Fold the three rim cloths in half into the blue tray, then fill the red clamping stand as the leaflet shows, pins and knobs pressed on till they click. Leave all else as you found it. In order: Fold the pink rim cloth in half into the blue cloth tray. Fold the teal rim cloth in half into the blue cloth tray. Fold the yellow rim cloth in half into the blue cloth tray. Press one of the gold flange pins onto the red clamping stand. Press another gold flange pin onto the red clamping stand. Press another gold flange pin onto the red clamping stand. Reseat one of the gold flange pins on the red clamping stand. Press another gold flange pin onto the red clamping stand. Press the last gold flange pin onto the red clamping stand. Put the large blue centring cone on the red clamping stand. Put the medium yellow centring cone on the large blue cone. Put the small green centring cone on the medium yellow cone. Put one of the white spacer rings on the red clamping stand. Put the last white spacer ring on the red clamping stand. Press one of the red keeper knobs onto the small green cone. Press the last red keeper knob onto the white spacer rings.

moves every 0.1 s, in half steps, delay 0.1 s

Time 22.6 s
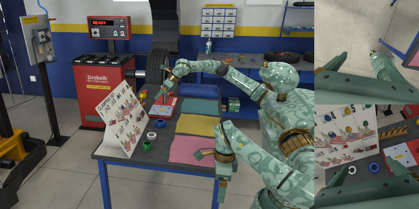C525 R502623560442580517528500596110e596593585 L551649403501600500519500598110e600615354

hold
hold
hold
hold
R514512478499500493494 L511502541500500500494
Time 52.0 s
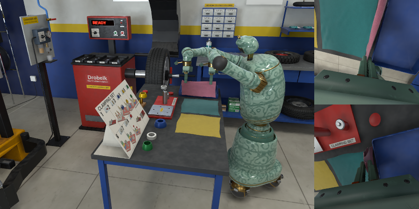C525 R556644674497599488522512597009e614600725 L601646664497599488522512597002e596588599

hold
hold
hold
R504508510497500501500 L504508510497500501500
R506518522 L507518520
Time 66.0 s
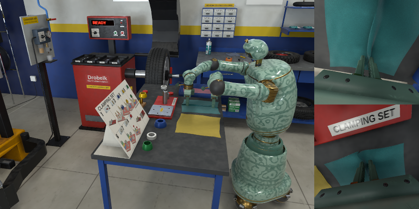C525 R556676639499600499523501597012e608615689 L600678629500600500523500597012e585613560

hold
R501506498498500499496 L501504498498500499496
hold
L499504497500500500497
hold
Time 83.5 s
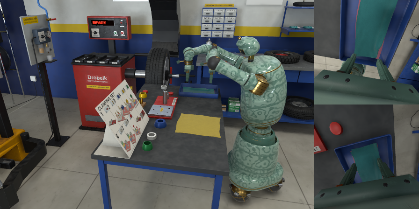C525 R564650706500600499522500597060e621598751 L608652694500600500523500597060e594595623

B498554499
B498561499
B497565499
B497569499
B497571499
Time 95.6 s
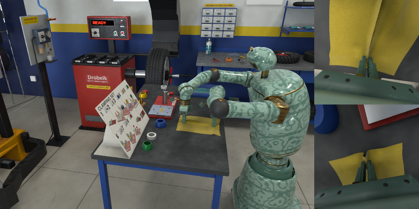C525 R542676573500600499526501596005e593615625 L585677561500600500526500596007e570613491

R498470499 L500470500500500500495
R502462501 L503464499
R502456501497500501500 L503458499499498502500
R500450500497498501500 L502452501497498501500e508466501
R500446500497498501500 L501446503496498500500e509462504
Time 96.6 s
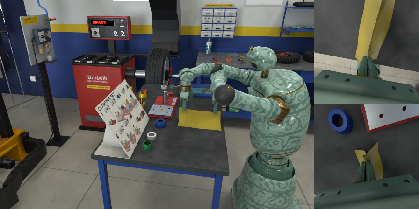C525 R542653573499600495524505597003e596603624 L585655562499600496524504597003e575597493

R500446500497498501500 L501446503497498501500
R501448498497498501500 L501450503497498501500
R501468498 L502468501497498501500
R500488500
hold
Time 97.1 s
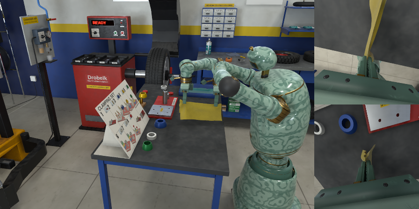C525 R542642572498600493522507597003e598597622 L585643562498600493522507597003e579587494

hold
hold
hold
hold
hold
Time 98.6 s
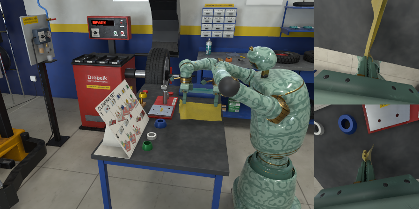C525 R542642573498600494522506597003e598597622 L585644563498600494522506597003e579587495

B502467500
B502457501
B503449501
B503443501
B503437500
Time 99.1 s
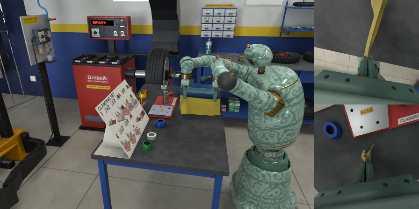C525 R545642594498600494522507597003e601597640 L589644584498600494522507597003e582587513

B503432500
B504429501
B504428501
B504428500
B504429500
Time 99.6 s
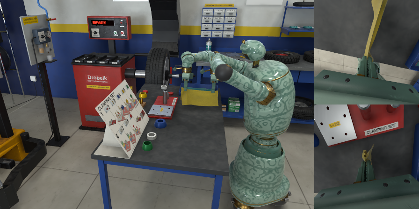C525 R550642629498600494522507597003e606597675 L594644619498600493522507597003e587587547

B503432501
B503437501
B503443500
B503450500
B502457500
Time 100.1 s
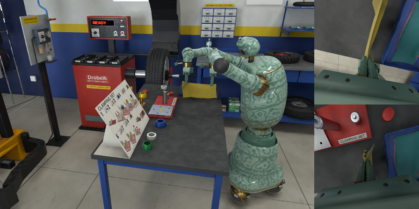C525 R556642661498600493522507597003e611597708 L599644651498600493522507597003e593587580

B502466500
B501476500
B501487500
R500500496500500500500
hold
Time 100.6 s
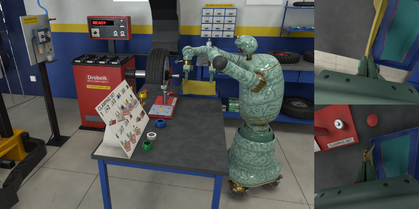C525 R558642675498600493522507597003e614597724 L601644665498600493522507597003e595587596

hold
hold
hold
hold
hold
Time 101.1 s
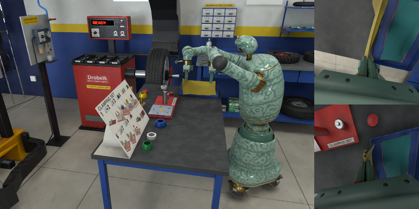C525 R557642674498600493522507597003e613597724 L601644664498600493522507597003e595587596

hold
hold
hold
hold
hold
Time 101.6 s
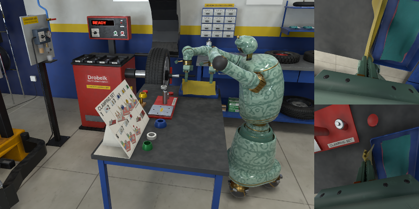C525 R557642674498600493522507597003e613597724 L601644664498600493522507597003e595587596

hold
hold
hold
hold
hold
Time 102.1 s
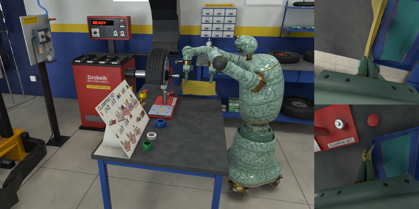C525 R557642674498600493522507597003e613597724 L601644664498600493522507597003e595587596

hold
hold
hold
hold
hold
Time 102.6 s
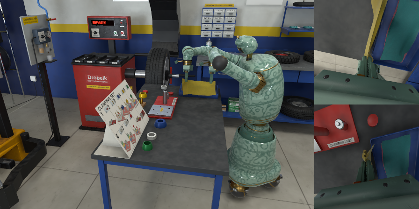C525 R557642674498600493522507597003e613597724 L601644664498600493522507597003e595587596

hold
hold
R498502488497500501500 L498502488497500501500
R495504476495500502500 L496506479493500501500
R494506467493502501500 L496508472493500501500
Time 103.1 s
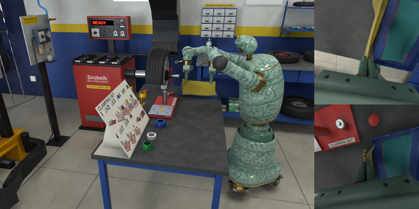C525 R557642673498600492522508597003e613598723 L601644663498600492522508597003e595587595

R495508472493502501500 L496508474493502501500
R498518484493500501500 L498518484493502501500
R502528501495500502500 L502528501493500501500
R507526531 L508526532
R512518555497500501500 L514516556
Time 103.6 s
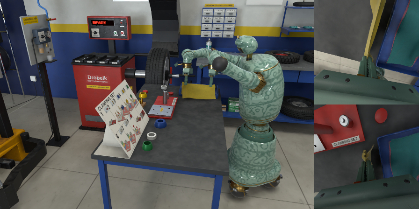C525 R556647669497599487523513596003e612601722 L600649659497599486522514596003e595588595

R516510559 L516510559
R514508549497500501500 L513510551497500501500
R511508541497500501500 L511510541e495504552
R510510543496500500500 L513510542497500501500e495508552
R511516546493500501500 L514516545495500502500
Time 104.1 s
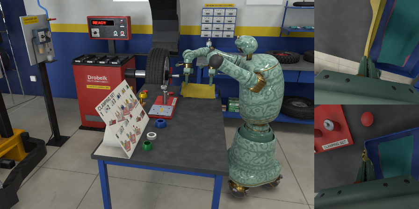C525 R559650682496599485522516596003e613602740 L603652673496599484522516596003e593588610

R513522547493500501500 L513522547493500501500
R513526547491500501500 L513526547493500501500
R514526545491500501500 L511526546493500501500
R513524547493500501500 L513524547492500503500
R513522547493500501500 L513522547492500503500
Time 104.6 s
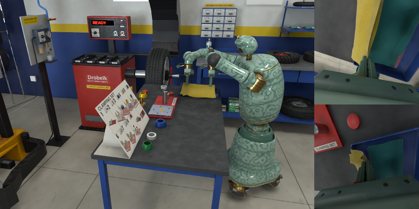C525 R562657694495597478522523595003e615607757 L606658685495597477522523595003e594590626

R513522547493500501500 L513522547495500502500
R513522547493500501500 L512522544495500502500
R511518541495500502500 L511518541495500502500
R511516537496498500500 L511514537496500500500
R509514534496498500500 L509514534497500501500e511522541
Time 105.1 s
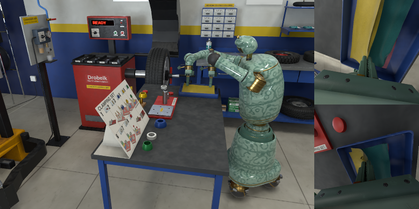C525 R565662706493596472522529593003e621612770 L609664697493596471521529593003e598593642

R508514534496500500500 L508514532497500501500
R507512529 L507514529497500501500
R508512523 L508512523497500501500
R507512518497500501500 L507514518497500501500
R506512518 L506512518
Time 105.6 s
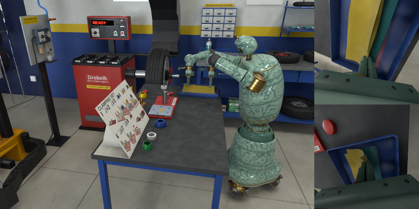C525 R567666713493595469521532592003e625615777 L610668704493595469521532592003e602597652

R504508512 L504508512
hold
hold
hold
R500498500500500500531 L502498501500500500531
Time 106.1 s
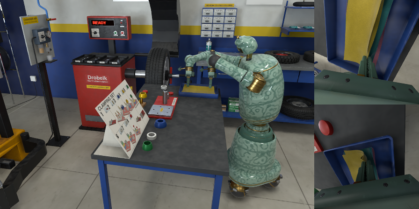C525 R567667715492595468521533592003e627617779 L611669706493595468521532592003e603599654

hold
R503498499
hold
R502498501500500500503 L501498498499500502503
R501494503503500499500 L503494503502500501500
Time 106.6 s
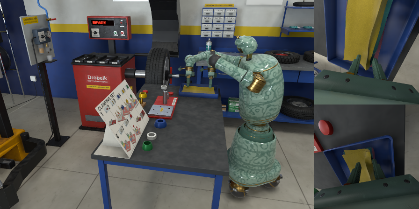C525 R567667715492595468521533592037e627617779 L611669706493595468521532592037e603599655

R502488510507500499503 L503488508507500499503
R504482512510500498500 L504484512510500498500
R504480512510500498505 L505482513510500498505
R503464508517500496500 L504464510517500496500
R502440505526500494508 L501442503526500494508
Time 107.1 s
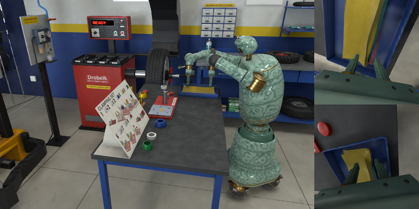C525 R567664718494597475522526594045e627613778 L612666709494597475522526594045e603598653

R498438488528500495500 L497440486528500495500
R495452472524500495507 L495454472524500495507
R491466464519500495500 L492468466519500495500
R492470462519500495500 L491472464518500494500
R495478472514500497500 L496478472512500496500
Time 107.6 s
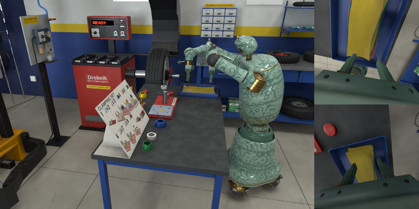C525 R566652713499600495523505597060e622600765 L610654704499600496522504597060e596593637

R499488487 L499488487
hold
hold
hold
hold
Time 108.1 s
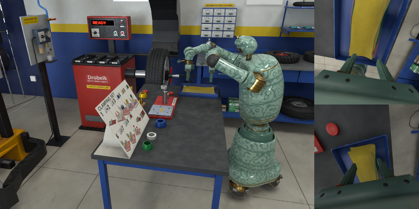C525 R566650711500600500523500597060e620597759 L610652701500600500522500597060e594592631

hold
R502490501e503490497 L502492501e506486500
R503478499e509476495 L503480499e515466500
R505464498e513464490 L505466498e522450499
R505458498501500503500e514456487 L505458498e525444497
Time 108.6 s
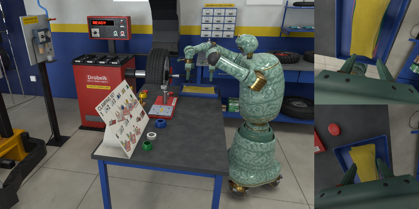C525 R566647710500600500523500597060e621595758 L610649701500600500522500597060e595589631

R502448501e515448485 L502448501e528438496
R502440501e517444481 L502440501499500502500e529436497
R502444501e514450482 L503444499e525444497
R503456499e511460485 L502456501e519454497
R500458500e511460485 L500458500e518454499
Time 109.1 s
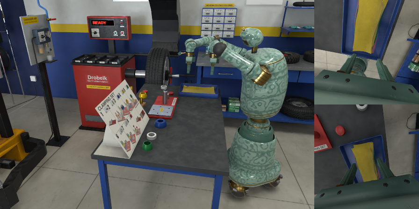C525 R567633710499600500523500597060e625582754 L610635701499600500522500597060e602574630

R500454500e511456483 L502454501e519452497
R502454501e511456483 L503456499e516456498
R503458499e509460484 L503458499e516458498
R500464500e508464486 L500462500e513460499
R500460500e508462486 L500460500e513460499
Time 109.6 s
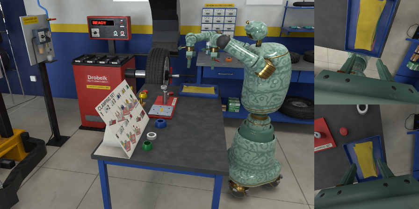C525 R566622710499600500523500597060e627571750 L610624701499600500522500597060e607562630

R500456500e509460484 L500458500e513458499
R503456499e509460484 L502456501e513456499
R502456501e509458484 L500456500e513456499
R500458500500500500500e507460483 L500458500e512458498
R500458500e508460482 L500456500e512458498
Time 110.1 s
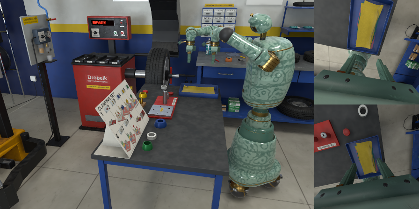C525 R566611711499600500523500597060e630560746 L610614701499600500522500597060e610551630

R500456500e507460483 L500456500e512458498
R502458501500500500500e507462483 L500456500501500498500e512458498
R500462500e504466484 L500460500e509462499
R500470500e504470486 L500470500e506466500
R500480500500500500500e502478490 L500482500e504476502
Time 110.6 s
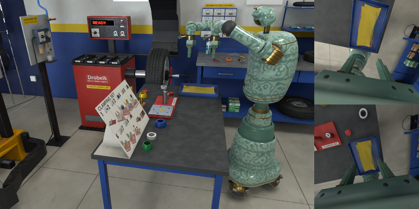C525 R566601710499600500523500597060e631551742 L610603701500600500522500597060e613541629

R500494500
hold
R500500500
hold
hold
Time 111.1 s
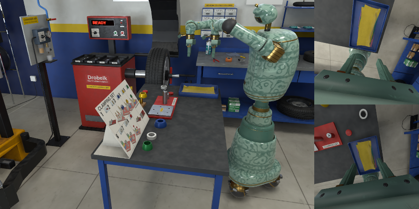C525 R566600711500600500523500597060e631548741 L610602701500600500522500597060e614538630

R522494509500502500503 L500496474500516500500
R541494517500504500506 L496494448500532500497
R552492522500506500500 L496494433500540500500
R552492520500506500504 L496494433498540499500
R552492522500506500500 L496496433498538499500
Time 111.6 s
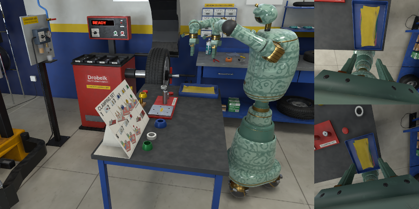C525 R574599714499600500526500597070e635545750 L609601691500600501543500590057e611539621

R552494522499506497503 L495494435498538499496
R553494522499506497500 L497494436498540499500
R553494522498506499503 L497496436498540499500
R553492522500506500500 L495496435499538502500
R552492522501506498503 L495494435499538502496
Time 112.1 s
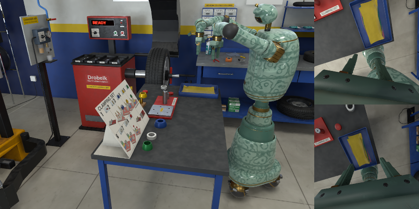C525 R587598720499600500531500595076e643542763 L608600674500600500571500570053e608542604

R552494520501506498500 L496494433498540499500
R552494520499506497503 L496496433498540499500
R552494522498506499500 L497496436498540499500
R552494522500506500504 L497496436498538499497
R552492522501506498500 L497494436498538499500
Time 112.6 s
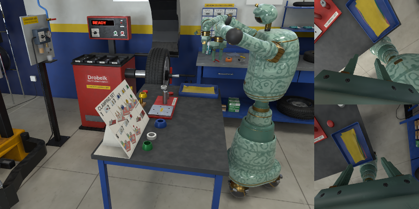C525 R600597725499600500536501593086e652540774 L606599658500600501591500541046e609547587

R552494522501506498503 L496494433497540501500
R552494522501506498500 L495496435497540501500
R552494522501506498503 L495496435498538499496
R552492522499506497500 L497496436498538499500
R552494522498506499503 L495494435498540499500
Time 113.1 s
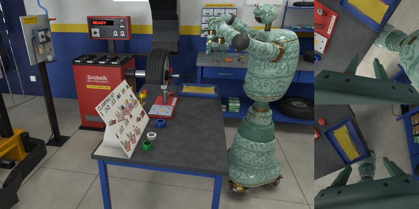C525 R613596731500600500541500591092e662540782 L605598641500600501600500508042e613553571

R552494522500506500500 L497494436498540499500
R548494520501506498500 L497496440500536500500
R531496513501504498500 L497498460500522500500
hold
hold
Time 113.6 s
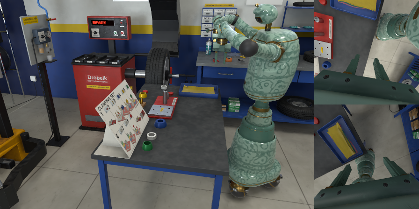C525 R624594736500600500545500589095e672542789 L604597627500600501598500480042e620558559

L499500502497500501500
hold
hold
hold
B500502500
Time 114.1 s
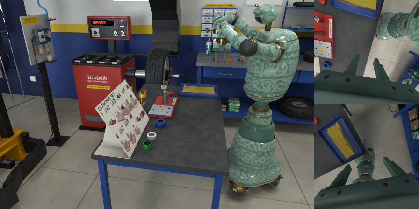C525 R623595736500600500545500589095e672542789 L604597627500600500598500480042e620558559

B500506500
B500510500
B499513500
B499517500
B499520500
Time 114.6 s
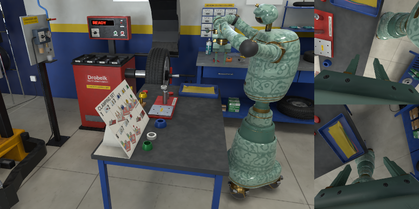C525 R623595731500600500545500589095e672542786 L603597623500600500598500480042e619558555

B499523500
B499526500
B499529499
B499532499
B499536500
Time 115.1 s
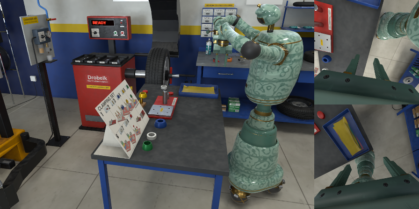C525 R621595719500600500545500589095e670542773 L601597610500600500598500480042e617558543

B499539500
B499541500
B498543500
B498546499
L503498499 B498548499
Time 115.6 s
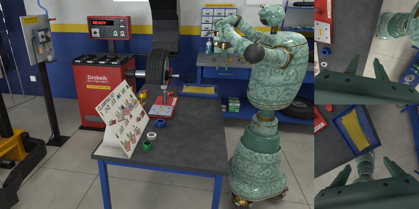C525 R617595698500600500545500589095e666542753 L597597590500600500598500480042e614558523

B498551500
B498553500
B498554499
B498556499
B498558500
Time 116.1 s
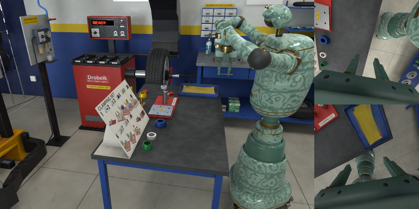C525 R613595671500600500545500589095e662542727 L593597563500600500598500479042e609558497

B498559500
B498560499
B498562499
B498563500
B498563500
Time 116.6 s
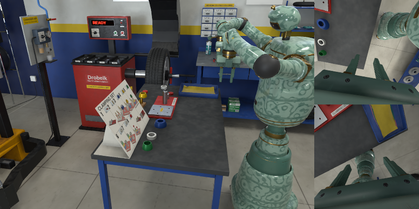C525 R607595641500600500545500589095e657542697 L587597533500600500598500479042e603558467

B497563499
B497564499
B498564499
B498564500
B498564500
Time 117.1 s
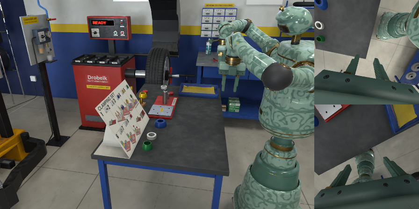C525 R602595608500600500545500589095e652542664 L582597500500600500598500479042e597558435

B498564499
B497563499
B497562500
B498561500
B498560499
